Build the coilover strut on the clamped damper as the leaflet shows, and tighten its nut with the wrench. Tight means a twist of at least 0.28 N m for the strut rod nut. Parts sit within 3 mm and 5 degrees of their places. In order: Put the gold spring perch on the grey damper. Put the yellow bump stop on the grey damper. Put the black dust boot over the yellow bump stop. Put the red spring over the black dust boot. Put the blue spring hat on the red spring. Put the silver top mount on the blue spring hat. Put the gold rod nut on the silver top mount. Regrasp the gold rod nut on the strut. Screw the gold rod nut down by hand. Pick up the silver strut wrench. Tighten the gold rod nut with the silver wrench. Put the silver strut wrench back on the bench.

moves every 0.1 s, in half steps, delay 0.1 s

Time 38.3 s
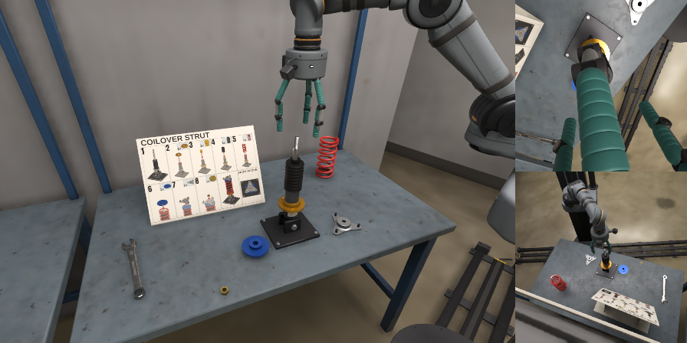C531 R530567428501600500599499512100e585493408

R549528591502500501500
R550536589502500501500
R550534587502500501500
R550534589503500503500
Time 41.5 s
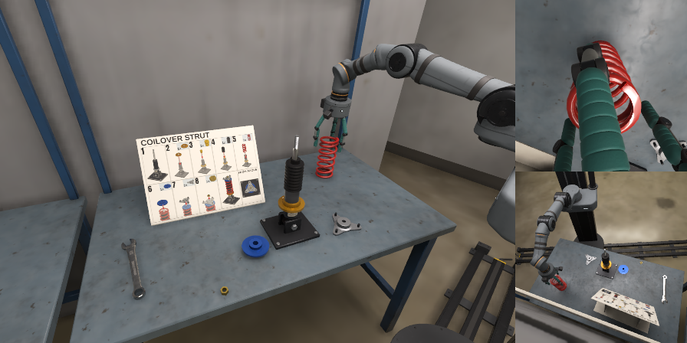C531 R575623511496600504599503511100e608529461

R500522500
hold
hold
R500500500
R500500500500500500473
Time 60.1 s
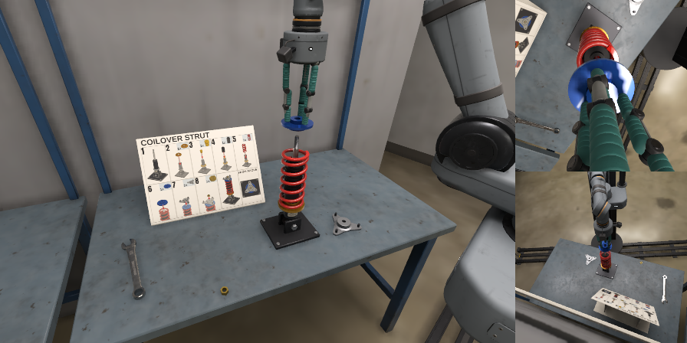C531 R527558421500600500599500511039e570481380

hold
hold
R498514499
R498528499
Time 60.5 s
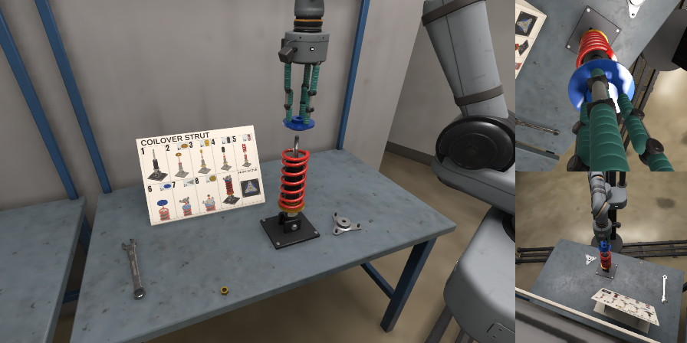C531 R527558422500600500599500511039e570481381

R500534500
R500534500
R503532500
R500532500
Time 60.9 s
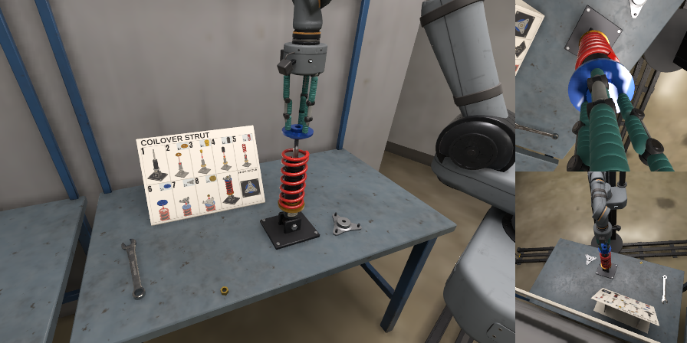C531 R527565422500600500599500511039e570482381

R500532500
R500532500
R502532501
R502532501
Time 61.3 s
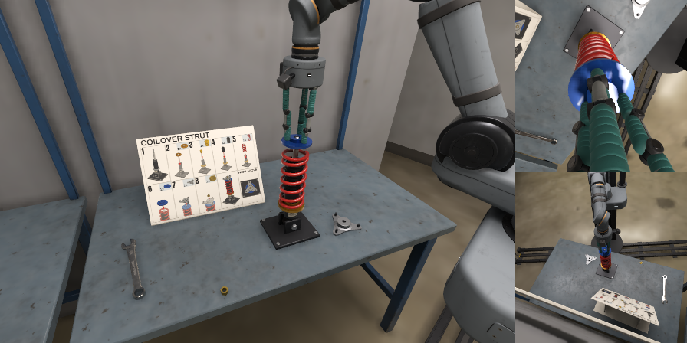C531 R527572422500600500599500511039e569483382

R501530498
R501526498
R500514500
hold
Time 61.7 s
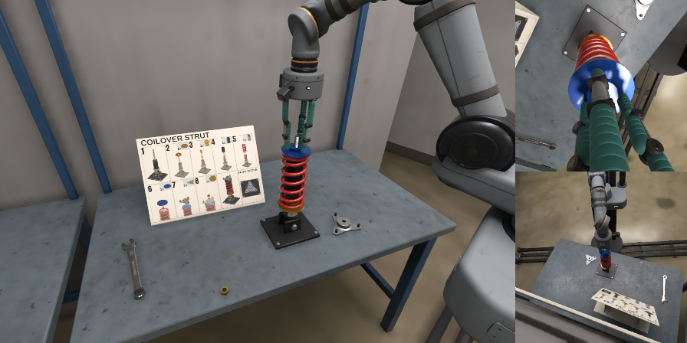C531 R527579422500600500599500511039e568484383

hold
R500502500500500500519
hold
hold
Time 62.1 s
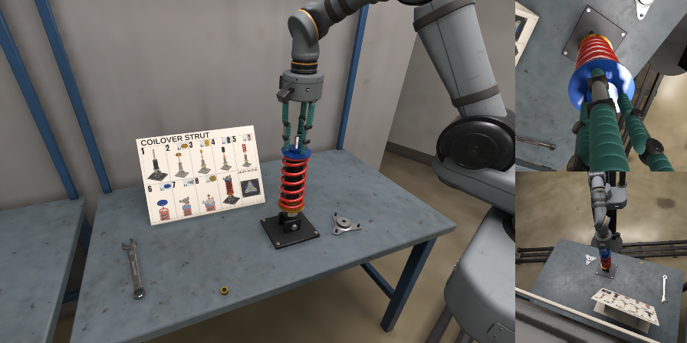C531 R527580422500600500599500511039e568484384

hold
hold
hold
hold
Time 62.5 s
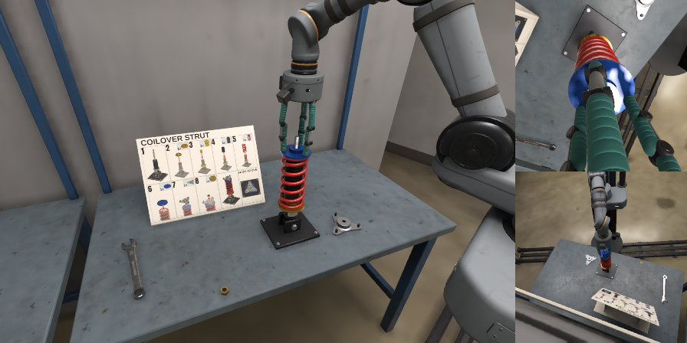C531 R527580422500600500599500511058e568484384

hold
R500488500
R500470500
R507448501
R518428500
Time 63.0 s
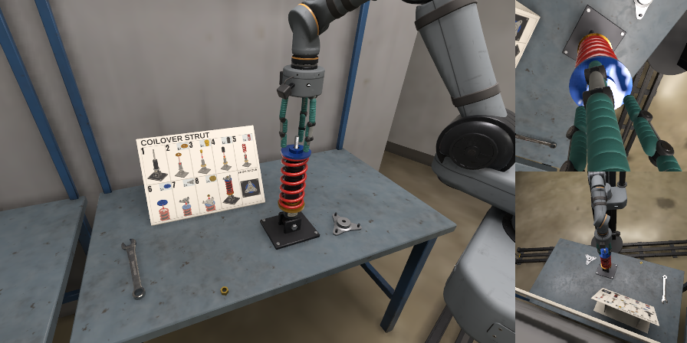C531 R527576422500600500599500511058e568483383

R544432503
R576458506
R593496508
R591532507
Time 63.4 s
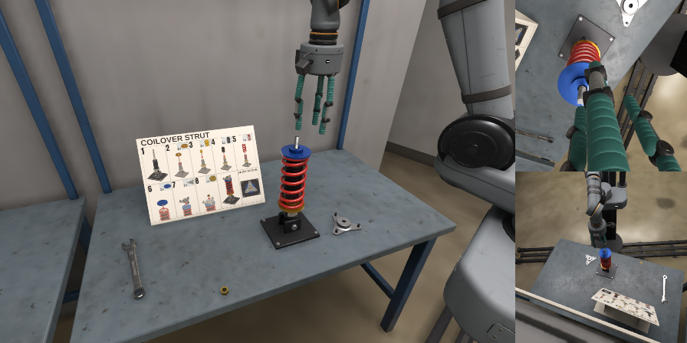C531 R539564423499600501599501511058e577479379

R577562505
R559582505e527502520
R546592505
R539596504
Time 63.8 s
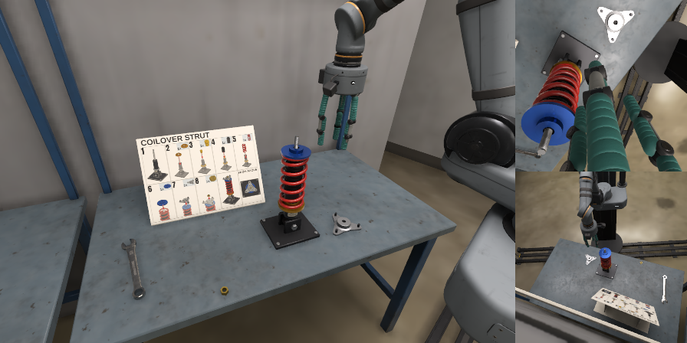C531 R554578424500600500599500511058e586477381

R534598503
R533598504
R533598504
R533598504
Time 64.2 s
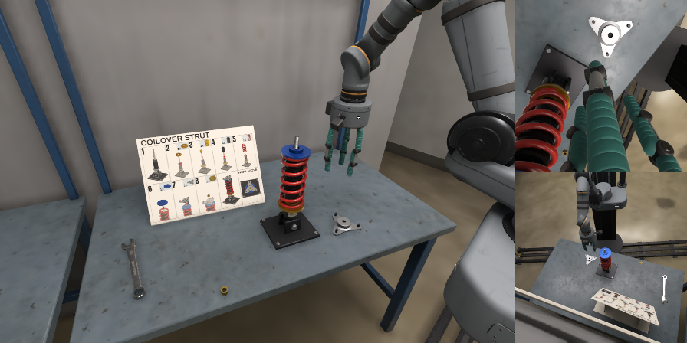C531 R562600425500600499599500511058e585482390

R534598503
R536598504503500500500
R533594504
R530588505
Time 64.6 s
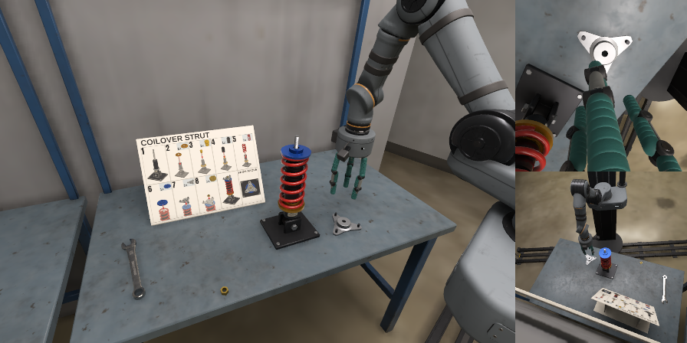C531 R570622426500600500599500512058e582492404

R526574504
R517552504
R509530502
hold
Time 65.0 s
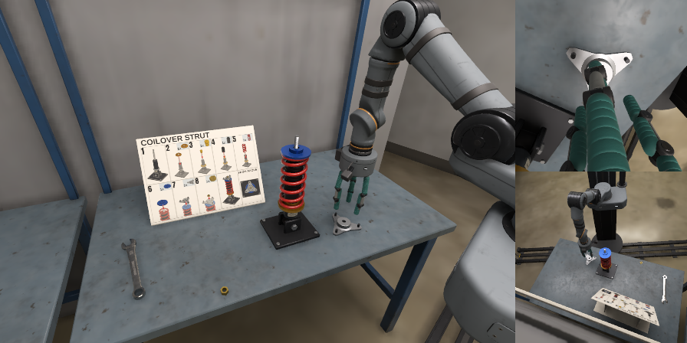C531 R575636426500600500599500512058e581503415

hold
hold
hold
R500520500
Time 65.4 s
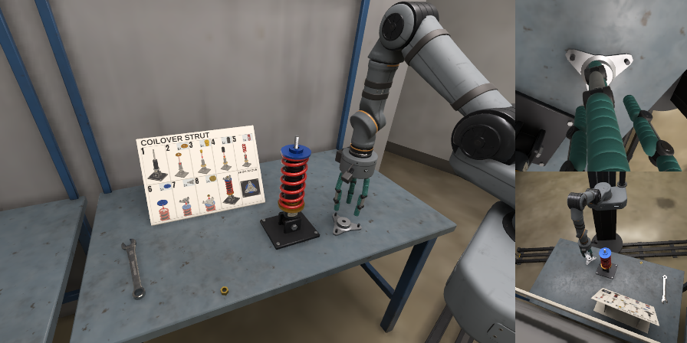C531 R575637426500600500599500512058e581505415

R500540500
R499552502
R500554500
R500550500
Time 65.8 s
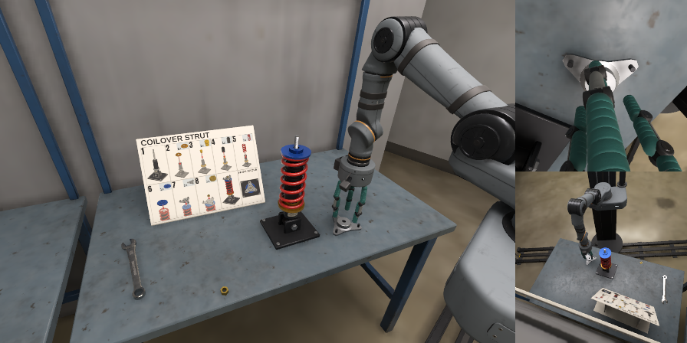C531 R575646426500600500599500511058e579511419

R500538500
R500522500
hold
hold
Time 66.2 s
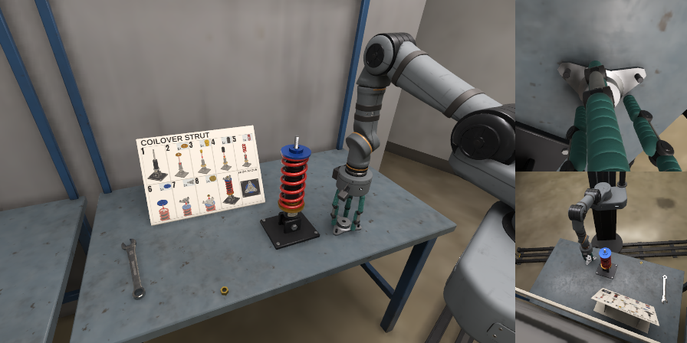C531 R575653426500600500599500512058e577519422

hold
R500500500500500500483
hold
hold
hold
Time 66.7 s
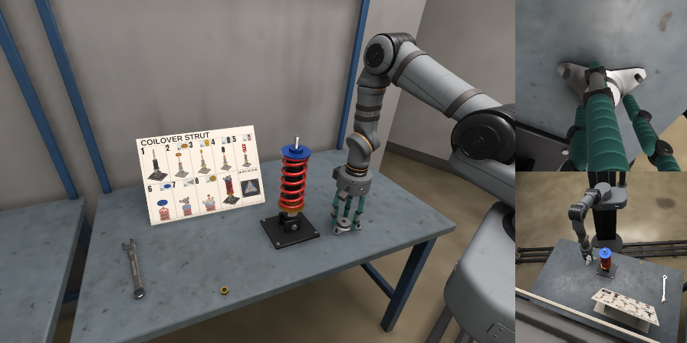C531 R575653426500600500599500512053e577519422

hold
hold
R500500500500500500494
hold
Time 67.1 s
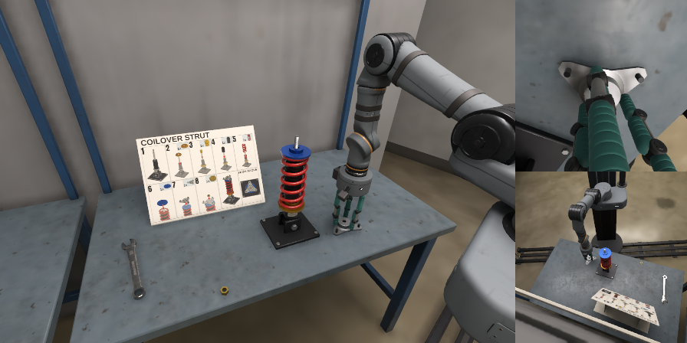C531 R575653426500600500599500511045e577519422

hold
hold
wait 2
R500478500
R500454500
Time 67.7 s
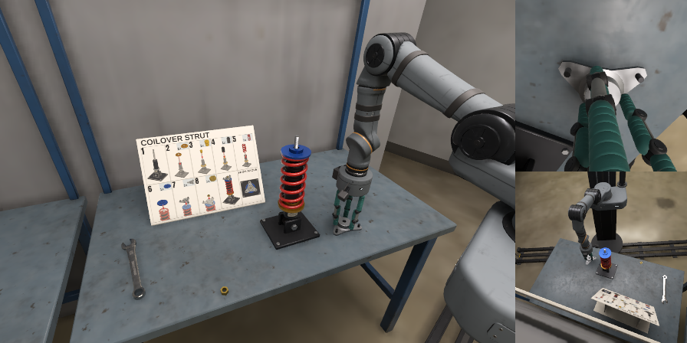C531 R575653426500600500599500511045e577519422

R500424500
R498402499
R498392499498498499500
R495390496
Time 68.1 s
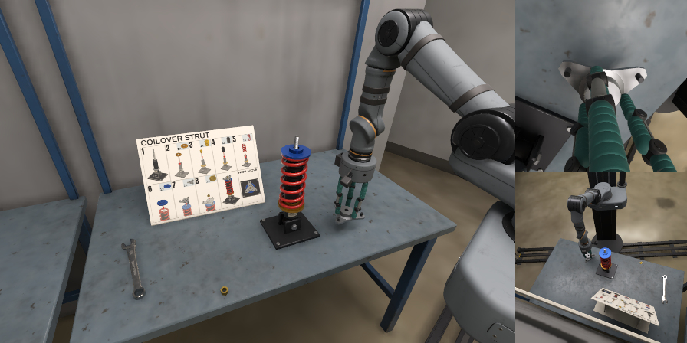C531 R575638426500600501599500512045e580505416

R487390497
R477392496500498500500e509432424
R467394496
R461396496498498499500
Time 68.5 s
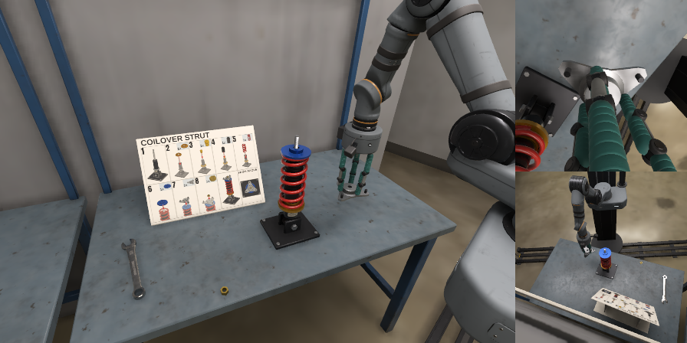C531 R572613426500600501599500513045e585487400

R460396498
R460394498500498500500
R461394496
R459394496
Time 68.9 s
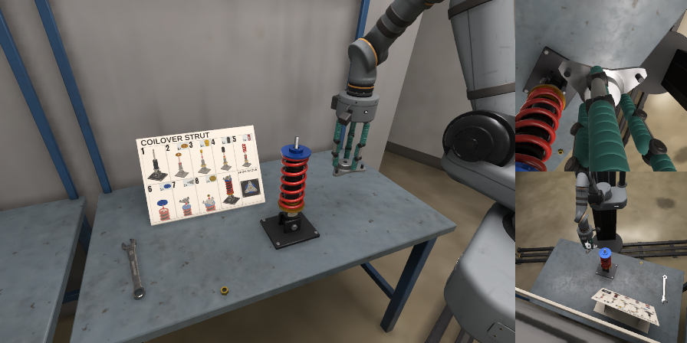C531 R564591425500600501599500514045e587478385

R453398497497498500500
R443406496
R426422495500498500500
R409440493
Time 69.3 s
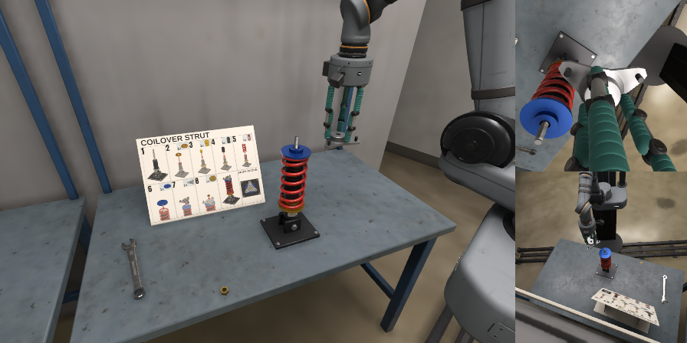C531 R554569424500600500599500515045e586476378

R399464493500498500500
R401484493
R423496495
R449498496502498501500
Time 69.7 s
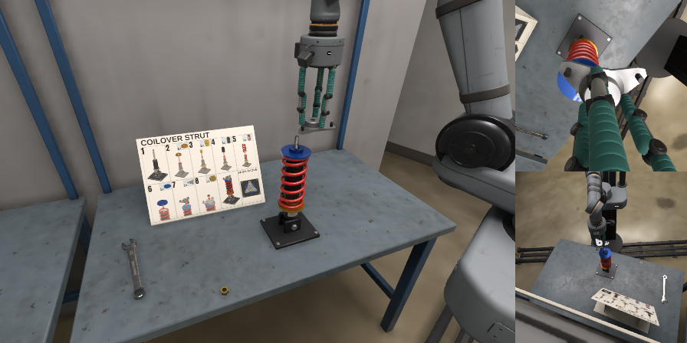C531 R537560423501600500599499516045e574479379

R476498498
R492498501
R499498502
hold
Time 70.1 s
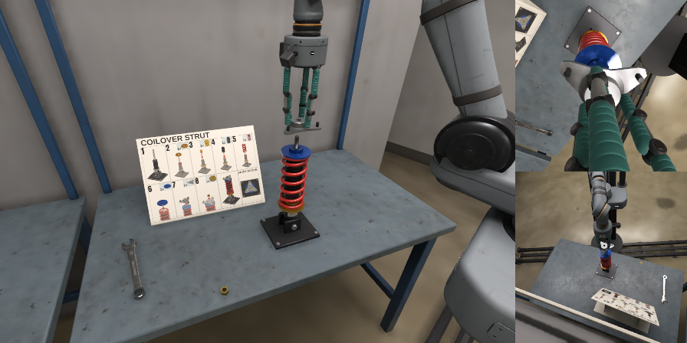C531 R527560422501600500599499517045e569481380

R500500500
R500512500
R501524498
R501530498500498500500
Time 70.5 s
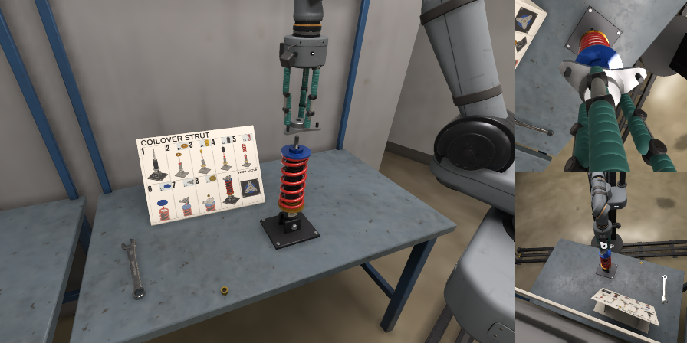C531 R527561422500600500599500517045e569481380

R500530500
R500528500
R500526500
R501526498
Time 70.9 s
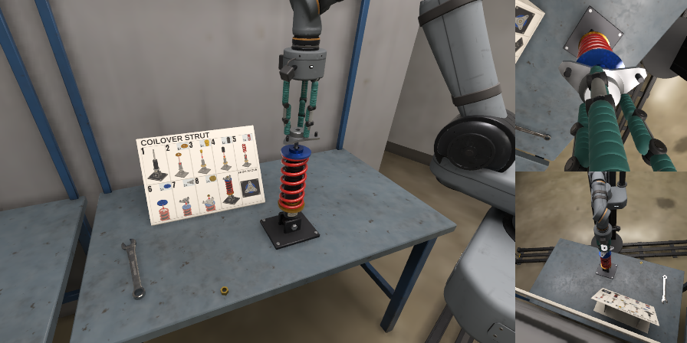C531 R527568422500600500598500518045e569482381

R501526498
R500524500
R500520500
R500512500
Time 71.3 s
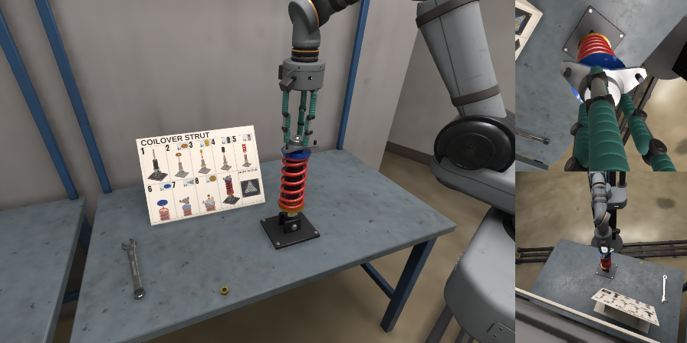C531 R527573422500600500598500518045e568482381

hold
hold
hold
R500500500
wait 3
R500500500500500500513
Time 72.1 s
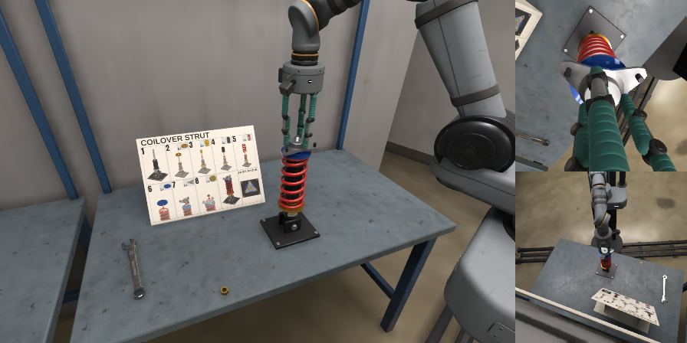C531 R527575422500600501598500518045e568483382

R500502500
hold
hold
hold
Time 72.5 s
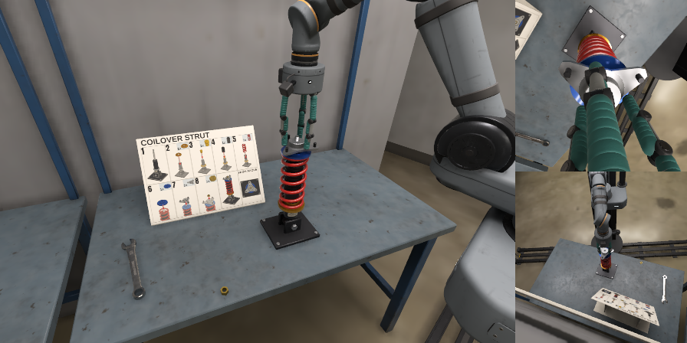C531 R527575422500600501598500518058e568483382

hold
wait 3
R500484500
R500464497
R486450480500498500500
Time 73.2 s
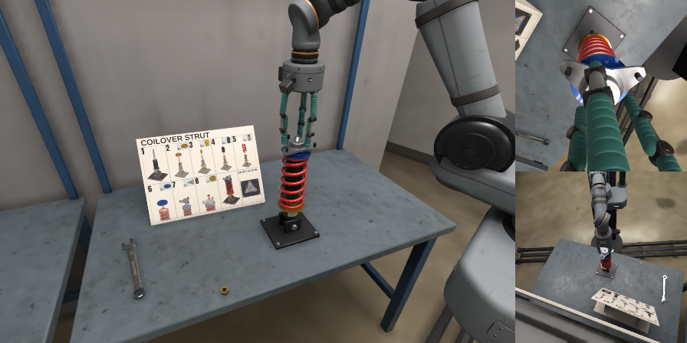C531 R527573422500600501598500518058e568482382

R468444460500494500500
R449464439500492500500
R437496426500492500500
R437530423498492499500
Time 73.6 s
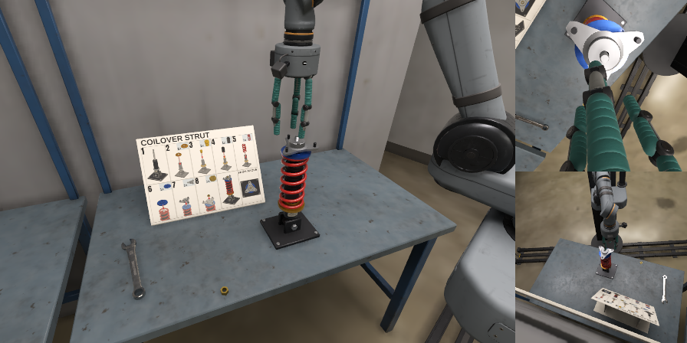C531 R519564412500600501597500522058e567480376

R443554431498492499500
R451570440500494500500
R456580447499494502500
R458584451499492502500
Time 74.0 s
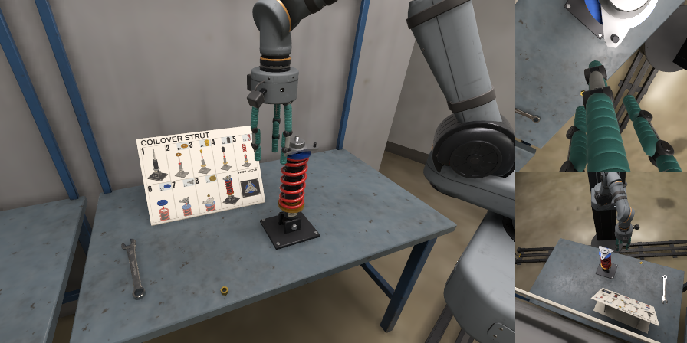C531 R508576397501600501596499527058e558482370

R461586454
R461586454500494503500
R461586454500492503500
R461586454500492503500
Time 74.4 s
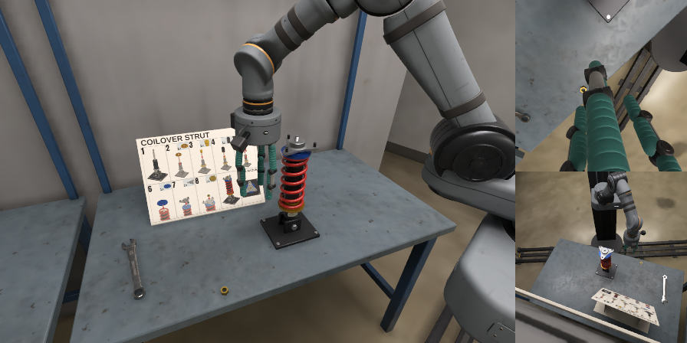C531 R500593388501600500595499531058e546487367

R461588454502494501500
R459586452502494501500
R458586454500494503500
R458586454499492502500
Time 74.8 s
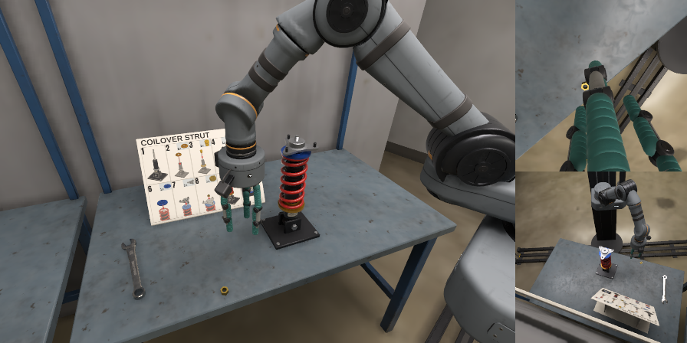C531 R491614376501600500593499537058e533497364

R459586455499492502500
R461582456500494503500
R462576458500494503500
R470560467500496503500
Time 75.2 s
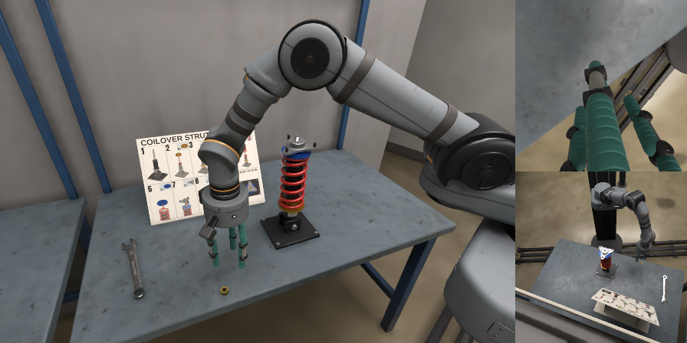C531 R483633365501600500591499542058e521511359

R480542480500496503500
R489520491
R497506497
hold
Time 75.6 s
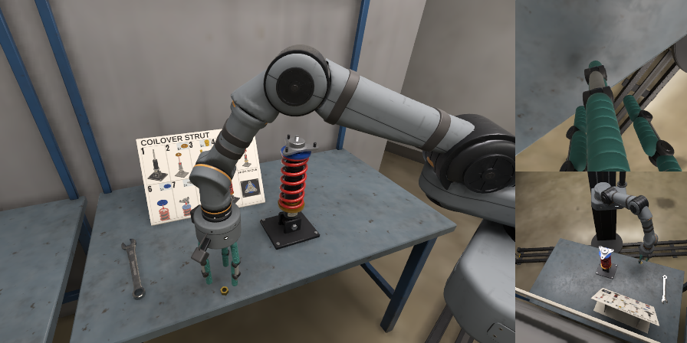C531 R479640361501600500590499544058e515520355

hold
R499518502500500500475
R499538502500502500500
R500552500
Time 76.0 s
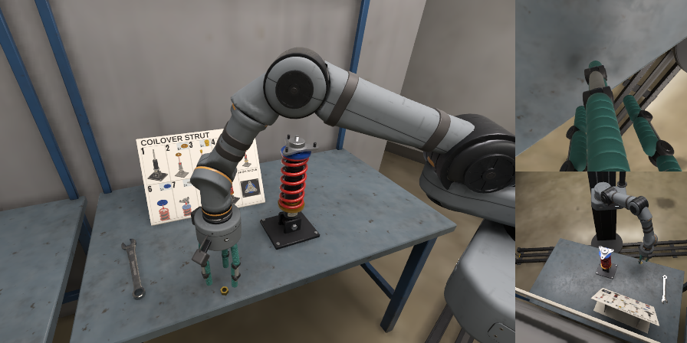C531 R480643361501600500590500544056e515521355

R500554500
R500548500
R500536500
R500520500
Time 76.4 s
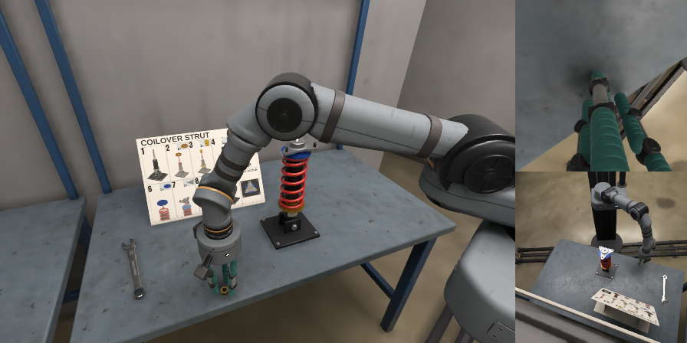C531 R480654361501600500590499543033e512530356

R500508500
hold
hold
R500498500500500500481
hold
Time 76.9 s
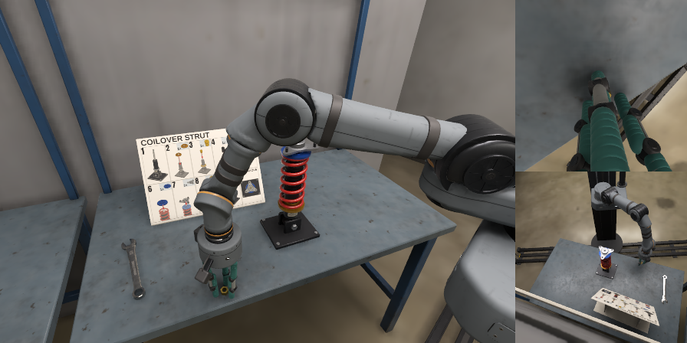C531 R480656361500600500590500543033e512532356

R500500500
hold
hold
hold
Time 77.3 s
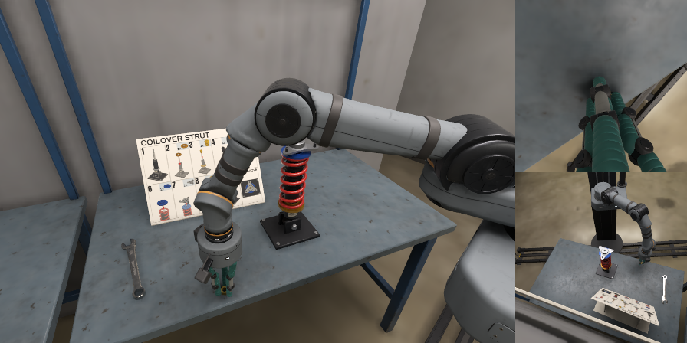C531 R480656361500600500590500543018e512532356

R500500500500500500495
hold
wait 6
R500480500
R500454500500496500500
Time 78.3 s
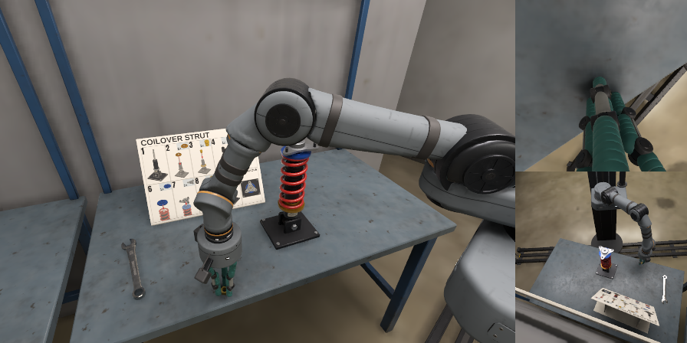C531 R480655361500600500590500543018e512532356

R503430503500484500500
R508414506500470500500
R517408517500464500500
R526410528500462497500
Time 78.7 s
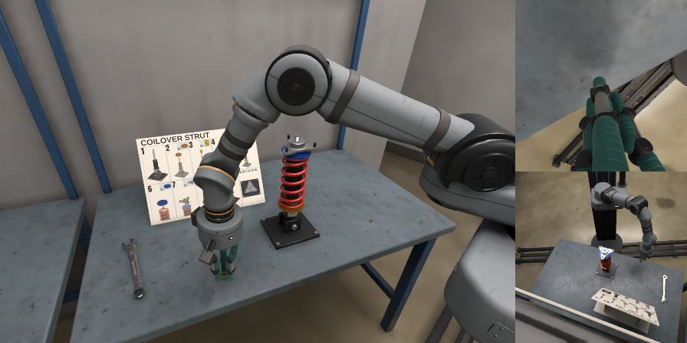C531 R480639362499600500583501556018e516520356

R535416540500460497500
R541420548500460497500
R543420552500462497500
R543420552500462497500
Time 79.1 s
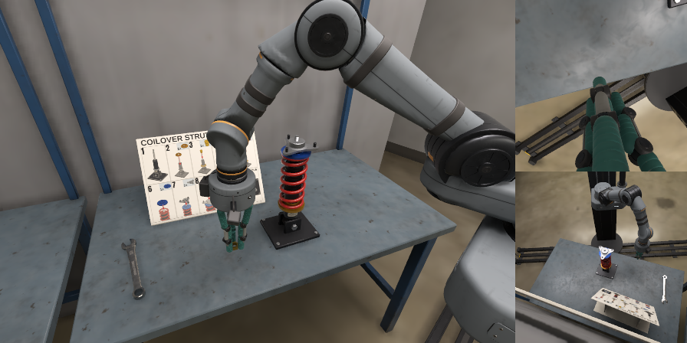C531 R488620371499600500563500578018e526504361

R543420552500460497500
R543420552500460497500
R544420550500462497500
R544420550501462498500
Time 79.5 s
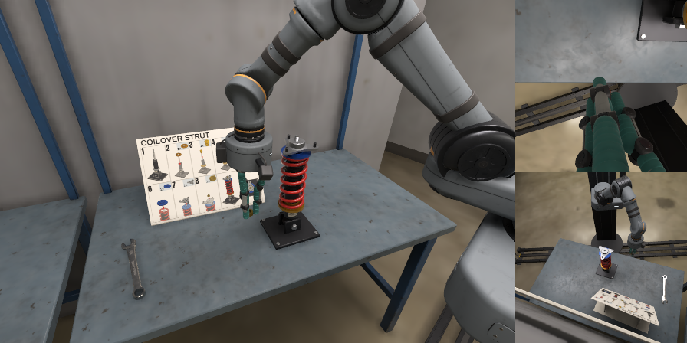C531 R496603383499600500537500593018e540493367

R543420552501460498500
R541420550500460497500
R541420550500462497500
R543420552501462498500
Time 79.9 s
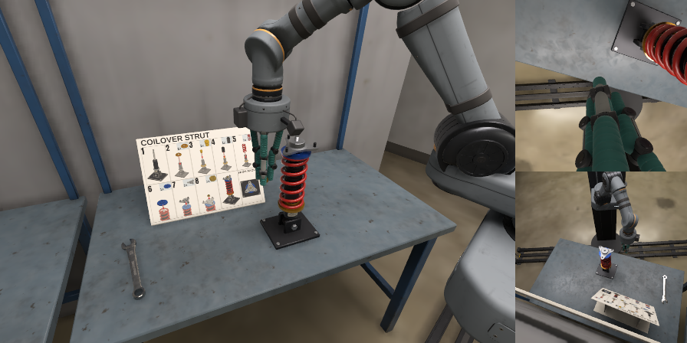C531 R505585394499600500509500600018e553485370

R544420553501462498500
R543424555500460497500
R545432559500460497500
R548444561501462498500
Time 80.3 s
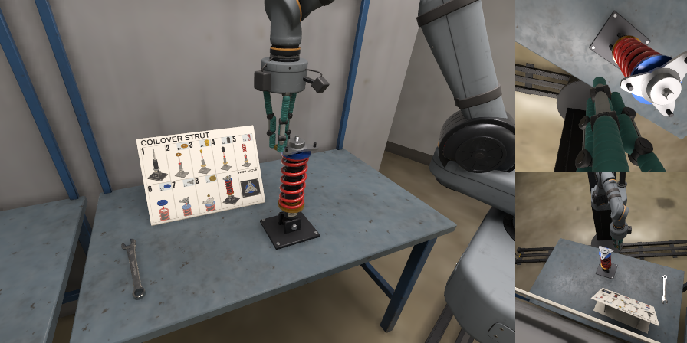C531 R514568405499600500479499598018e563481374

R552458562501464498500
R551472561500466500500
R538486551500474500500
R527496536501482498500
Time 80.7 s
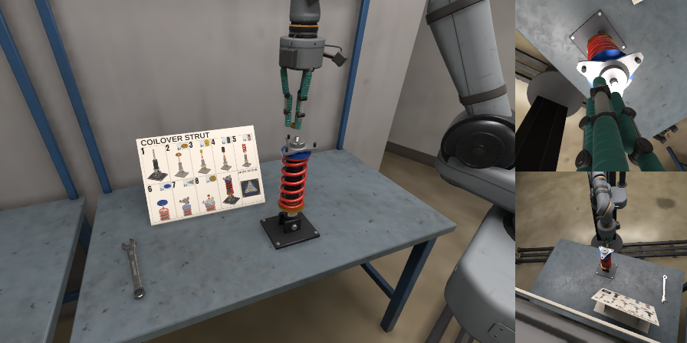C531 R525560418499600501455499589018e570481379

R513500519
hold
R500500500
hold
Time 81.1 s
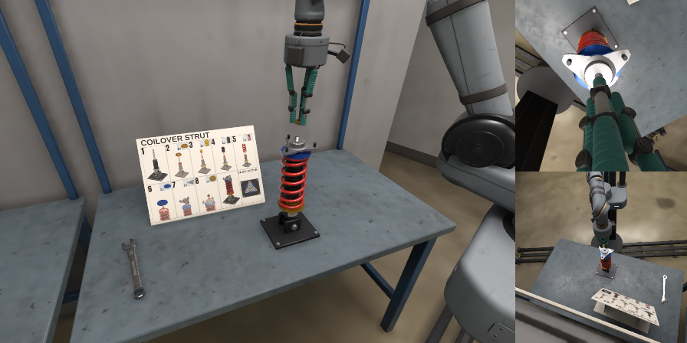C531 R527560422500600501450499587018e572482382

R500502500
R500512500
R498524499
R498532499
R500532500
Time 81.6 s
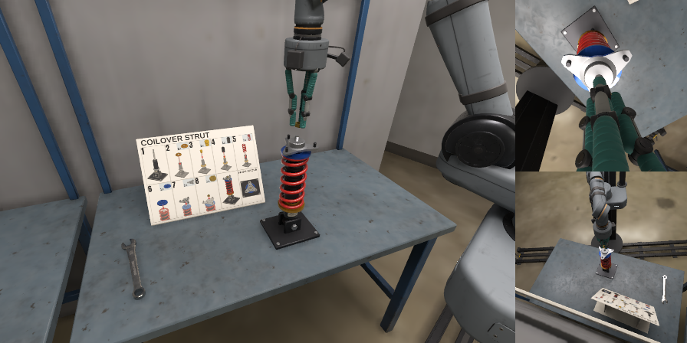C531 R527562422500600501450499587018e572482382

R499528502
R499522502
R500518500
R501516498
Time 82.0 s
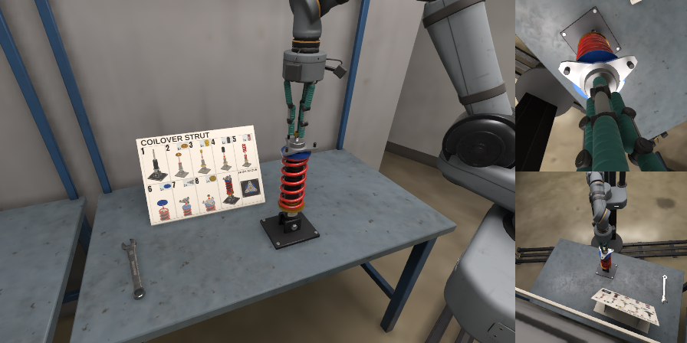C531 R527569422500600501450499587018e571482383

R501510498
hold
hold
R500504500497546500500
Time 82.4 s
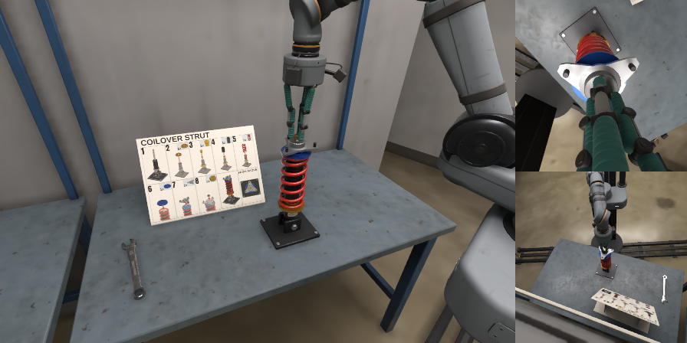C531 R527570422500600501450499587018e571482383

R500504500497592500500
R500504500499610502500
R500504500499612502500
R500504500499612502500
